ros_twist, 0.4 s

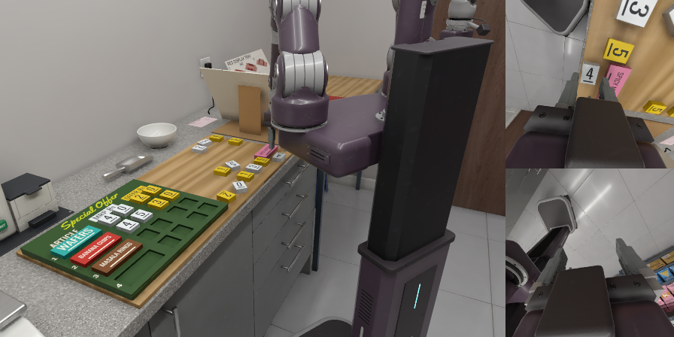R 96 -432 1222, 0 0 -100, 0 -100 0, 94. L 385 8 974, 0 0 -100, 83 56 0, 41. Base. Camera -610 729 1493, 76 -47 -44, -53 -85 -2

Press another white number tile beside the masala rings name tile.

right_twist: {linear: {x: -0.001, y: 0.000, z: 0.000}, angular: {x: 0.00, y: 0.00, z: 0.00}}
right_gripper: {position: 0.094}
left_twist: {linear: {x: 0.000, y: 0.000, z: -0.060}, angular: {x: 0.00, y: 0.00, z: -0.02}}
left_gripper: {position: 0.041}
cmd_vel: {linear: {x: 0.000, y: 0.000}, angular: {z: 0.000}}
